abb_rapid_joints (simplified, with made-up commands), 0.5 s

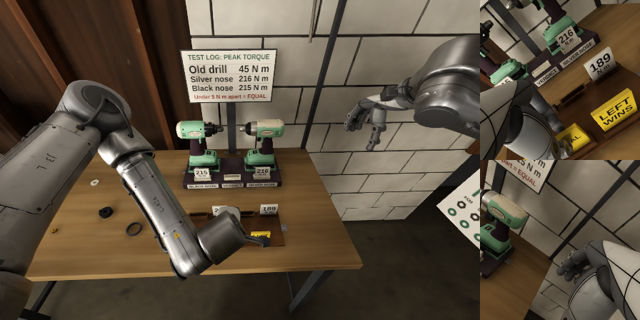R joints 44 82 -23 131 70 -85 57, 569 -357 1242, 0 1 -100, 100 0 0, 82, tips 11 2 134, 25 100 136, 7 100 136, -11 100 131. L joints 95 27 -120 140 32 -86 147, 431 5 981, 0 0 -100, -100 0 0, 0, tips 17 -38 134, 18 -61 136, 7 -47 80, -11 -44 71. Torso joints 828. Base. Camera 140 -6 1536, 76 -3 -65, -4 -100 0
T_ROB_R: MoveAbsJ [43.9,82.4,-22.6,131.5,70.3,-84.6,57.4], v10, fine, tool0;
T_ROB_R: g_MoveTo 81.7;
T_ROB_R: Set_thumb [10.6,2.0,133.8];
T_ROB_R: Set_index [25.3,100.0,135.6];
T_ROB_R: Set_middle [6.8,99.8,135.8];
T_ROB_R: Set_ring [-11.1,100.1,131.1];
T_ROB_L: MoveAbsJ [94.5,27.4,-120.5,140.2,31.9,-86.4,147.3], v10, fine, tool0;
T_ROB_L: g_MoveTo 0.0;
T_ROB_L: Set_thumb [16.5,-38.2,134.2];
T_ROB_L: Set_index [17.6,-61.0,135.7];
T_ROB_L: Set_middle [7.0,-46.8,80.3];
T_ROB_L: Set_ring [-10.8,-43.6,71.2];
Set_torso [828.3];
Set_base [0.0,0.0,0.0];

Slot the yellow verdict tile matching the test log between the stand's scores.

T_ROB_R: g_MoveTo 81.5;
T_ROB_R: Set_thumb [11.1,2.0,133.9];
T_ROB_R: Set_middle [6.8,100.4,135.8];
T_ROB_R: Set_ring [-10.9,100.7,131.2];
T_ROB_L: MoveAbsJ [94.8,27.2,-121.1,140.0,31.7,-86.0,147.8], v10, fine, tool0;
T_ROB_L: Set_thumb [21.5,-76.3,114.3];
T_ROB_L: Set_index [25.6,-24.3,114.7];
T_ROB_L: Set_middle [7.0,-46.8,76.3];
T_ROB_L: Set_ring [-10.8,-43.6,68.1];
Set_base [0.0,-0.1,0.0];
